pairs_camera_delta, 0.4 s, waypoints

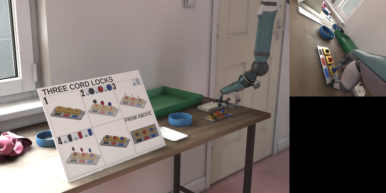R 372 56 1794, -10 94 31, -98 -15 14, 8, tips 17 30 106, 18 63 108, 6 43 74. Base. Camera 563, 0 -96 -27

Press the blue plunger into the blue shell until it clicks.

position x=+0 y=+6 z=+2 rotation rx=+0.1 ry=+0.0 rz=+0.0 grip=+1 thumb thumb_x=+0 thumb_y=-1 thumb_z=+0 index index_x=+0 index_y=+0 index_z=+0 middle middle_x=+0 middle_y=+0 middle_z=+0 | base forward=+0 left=+0 turn_left=+0.0
